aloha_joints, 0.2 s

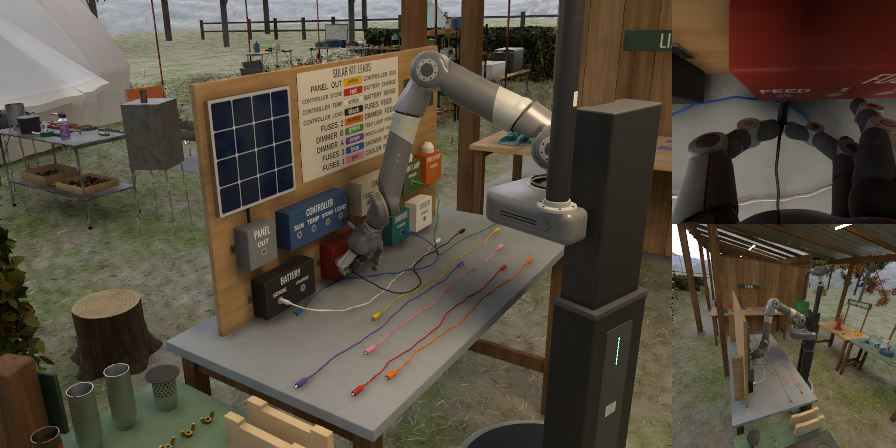R joints -25 57 12 112 53 -29 65, 570 306 51, 48 12 -87, 23 -97 -1, 5, tips 0 -18 159, 30 95 176, 0 11 159, -30 95 176. Torso joints 897. Base. Camera -923 1365 851, 78 -53 -33, -57 -82 -4
[-0.429, 0.994, 0.218, 1.953, 0.922, -0.508, 1.141, 0.03, 0.000, -0.018, 0.159, 0.030, 0.095, 0.176, 0.000, 0.011, 0.159, -0.030, 0.095, 0.176, 0.897, 0.000, 0.000, 0.000]

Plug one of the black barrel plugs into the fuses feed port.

[-0.429, 0.994, 0.217, 1.952, 0.922, -0.508, 1.140, 0.00, 0.000, -0.002, 0.149, 0.030, 0.095, 0.176, 0.000, -0.010, 0.146, -0.030, 0.095, 0.176, 0.897, 0.000, 0.000, 0.000]
